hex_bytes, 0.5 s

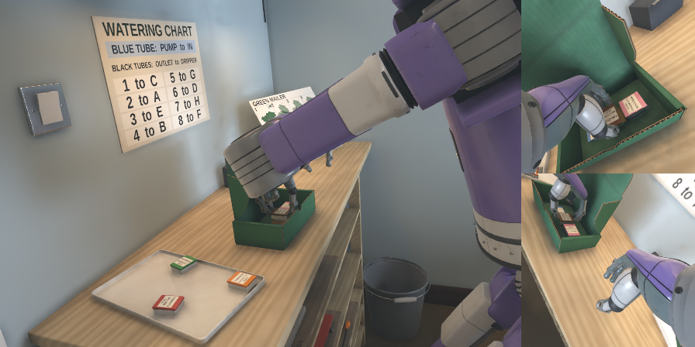R 139 336 1107, 9 100 1, -99 9 -14, 46, tips 15 16 125, 24 77 125, 6 77 125, -10 41 66. L 9 377 888, 7 100 -4, 90 -8 -43, 41, tips 15 -18 124, 24 -74 125, 7 -74 125, -10 -42 57. Base. Camera 1241, -3 30 95, 99 11 0

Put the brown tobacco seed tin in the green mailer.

80080080080080080084F8008008008008008008008008008008008008027F884C800800800B857F688181F80D7CB80D8057D980E8007FB7F0800800800
